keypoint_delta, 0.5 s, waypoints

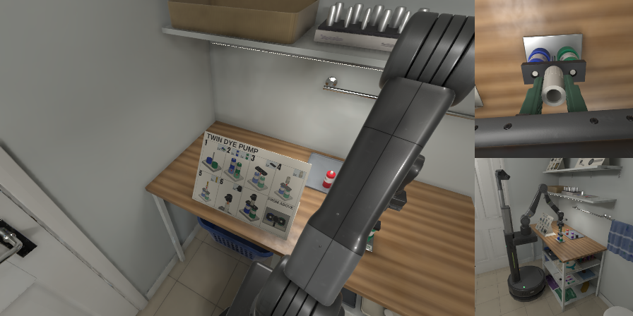R 435 632 413, 0 100 0, 90 0 -43, 27. Base. Head 29 43. Camera 781, 0 68 73, 100 0 0

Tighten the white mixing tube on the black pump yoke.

R500500501483500499516500500 B500500500
